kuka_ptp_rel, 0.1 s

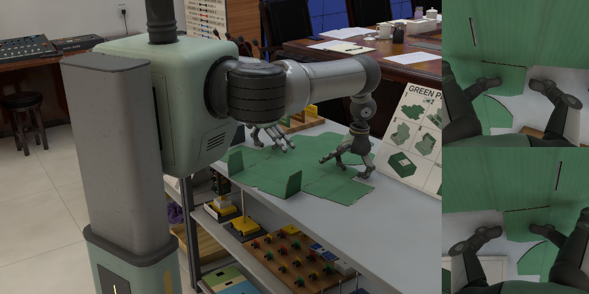R joints 86 12 -115 47 -61 20 45, 674 -141 3, 1 14 -99, 8 99 14, 42, tips 0 -30 128, 23 103 129, 0 29 130, -23 103 129. L joints 84 8 -127 27 -60 36 25, 702 213 4, -1 -14 -99, 10 99 -14, 42, tips 0 31 128, 23 -103 129, 0 -29 130, -23 -103 129. Torso joints 734. Base. Camera -689 -826 738, 68 62 -38, 65 -75 -7

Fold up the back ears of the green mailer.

R: PTP_REL {A1 -0.07, A2 -0.27, A3 -0.02, A4 -0.28, A5 0.01, A6 0.04, A7 0.03}
R: GRIP(44.4)
L: PTP_REL {A1 0.16, A2 0.29, A3 0.82, A4 0.82, A5 -0.28, A6 -0.93, A7 0.07}
L: GRIP(42.7)
